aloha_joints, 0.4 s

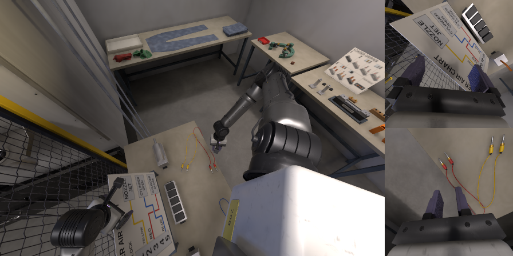R joints -1 80 -66 114 62 -33 -72, 159 -400 231, -9 28 -96, 95 30 -1, 29. L joints 41 24 -52 118 50 -108 150, 434 69 467, 11 -15 -98, -98 14 -13, 94. Torso joints 712. Base. Camera 186 -61 1024, 19 -46 -87, -92 -39 0
[0.724, 0.414, -0.906, 2.061, 0.880, -1.883, 2.617, 1.00, -0.010, 1.404, -1.153, 1.991, 1.087, -0.572, -1.253, 0.31, 0.712, 0.000, 0.000, 0.000]

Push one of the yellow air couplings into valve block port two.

[0.724, 0.414, -0.907, 2.061, 0.880, -1.884, 2.618, 1.00, -0.010, 1.404, -1.153, 1.992, 1.085, -0.571, -1.251, 0.31, 0.712, 0.012, -0.010, 0.176]
